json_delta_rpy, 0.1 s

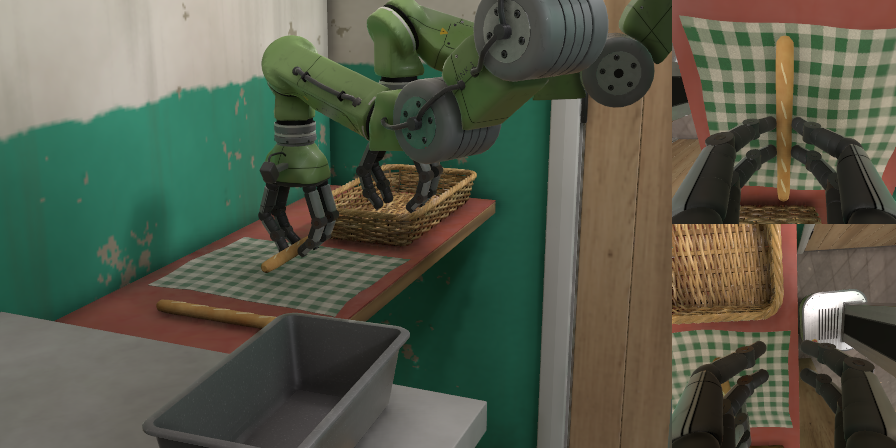R 355 -129 99, 0 0 -100, -100 7 0, 37, tips 18 -27 147, 18 26 146, -18 26 146, -18 -27 147. L 472 -19 49, 0 0 -100, 100 -6 0, 15, tips 18 15 146, 18 -16 146, -18 -15 146, -18 16 146. Base. Camera -115 1181 452, 39 -88 -27, -92 -40 -2

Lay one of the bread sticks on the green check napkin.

{"left": {"position": {"x": -1.0, "y": -0.2, "z": -7.8}, "grip": 0.00}}
